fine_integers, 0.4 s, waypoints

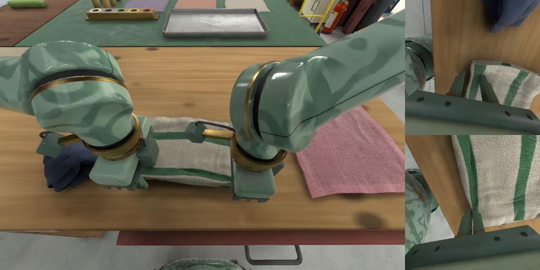R 353 -68 831, -1 2 -100, 100 -7 -1, 5. L 369 120 832, -1 1 -100, 100 -7 -1, 35. Base. Head 0 54. Camera 246 0 1143, 58 0 -81, 0 -100 0
35325,-6774,83061,-22793,-21338,-83,509,36920,12006,83199,-22923,-21292,-53,3461,0,0,0,12,9512

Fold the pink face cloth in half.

38415,-9249,88553,-22252,-21275,-695,3450,39601,13442,88640,-22963,-21760,695,3461,8,-5,-4,24,9512
